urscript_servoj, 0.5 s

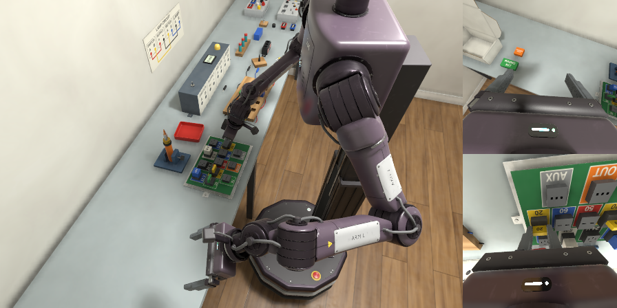R joints -3 36 -42 102 -19 -65 84, 371 -173 47, 28 -8 -96, 26 96 0, 28. L joints -34 25 53 126 -65 -26 -121, 397 456 322, 75 2 -66, 4 -100 1, 110. Torso joints 918. Base. Camera 269 720 1051, 6 -63 -77, -100 -6 -3
servoj([-0.0528, 0.6365, -0.7341, 1.7722, -0.3352, -1.1264, 1.4660]) # right
rq_move(191) # right
servoj([-0.5913, 0.4405, 0.9209, 2.2035, -1.1280, -0.4580, -2.1039]) # left
rq_move(0) # left
set_torso([0.918])
set_base([0.000, 0.000, 0.0000])

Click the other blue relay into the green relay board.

servoj([-0.0559, 0.6317, -0.7239, 1.7746, -0.3469, -1.1326, 1.4665]) # right
rq_move(165) # right
servoj([-0.5912, 0.4397, 0.9198, 2.2027, -1.1268, -0.4585, -2.1054]) # left
set_base([0.000, 0.000, -0.0004])
